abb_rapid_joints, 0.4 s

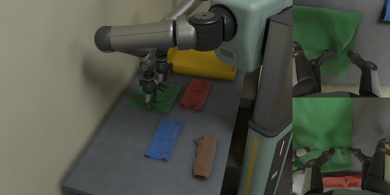R joints 86 -8 -127 71 -55 8 -125, 504 50 26, -1 -1 -100, 46 -89 1, 32, tips 0 -26 145, 23 97 134, 0 24 146, -23 103 129. L joints 85 41 -123 110 -54 -14 92, 420 208 26, 0 -3 -100, -45 89 -3, 32, tips 0 25 144, 23 -101 131, 0 -24 146, -23 -102 130. Torso joints 822. Base. Camera -532 969 998, 63 -48 -61, -65 -76 -7
T_ROB_R: MoveAbsJ [86.4,-7.5,-126.7,71.1,-55.0,7.6,-125.1], vmax, fine, tool0;
T_ROB_R: g_MoveTo 31.8;
T_ROB_R: Set_thumb [0.0,-25.6,144.7];
T_ROB_R: Set_index [23.0,96.9,134.1];
T_ROB_R: Set_middle [0.0,23.9,146.4];
T_ROB_R: Set_ring [-23.0,102.8,129.0];
T_ROB_L: MoveAbsJ [85.0,40.6,-123.5,109.6,-54.2,-14.4,91.9], vmax, fine, tool0;
T_ROB_L: g_MoveTo 31.7;
T_ROB_L: Set_thumb [0.0,25.5,144.5];
T_ROB_L: Set_index [23.0,-101.1,130.6];
T_ROB_L: Set_middle [0.0,-23.9,146.2];
T_ROB_L: Set_ring [-23.0,-101.9,129.7];
Set_torso [821.6];
Set_base [0.0,0.0,0.0];

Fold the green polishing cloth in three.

T_ROB_R: MoveAbsJ [86.5,-6.7,-126.9,72.2,-54.4,6.4,-125.0], vmax, fine, tool0;
T_ROB_R: g_MoveTo 32.2;
T_ROB_R: Set_thumb [0.0,-25.7,144.6];
T_ROB_R: Set_index [23.0,100.7,130.4];
T_ROB_R: Set_middle [0.0,24.7,146.3];
T_ROB_R: Set_ring [-23.0,102.5,128.9];
T_ROB_L: MoveAbsJ [84.7,42.0,-123.9,110.9,-53.1,-16.7,91.2], vmax, fine, tool0;
T_ROB_L: g_MoveTo 32.1;
T_ROB_L: Set_thumb [0.0,26.1,144.4];
T_ROB_L: Set_index [23.0,-103.4,128.3];
T_ROB_L: Set_middle [0.0,-24.6,146.1];
T_ROB_L: Set_ring [-23.0,-102.2,129.4];
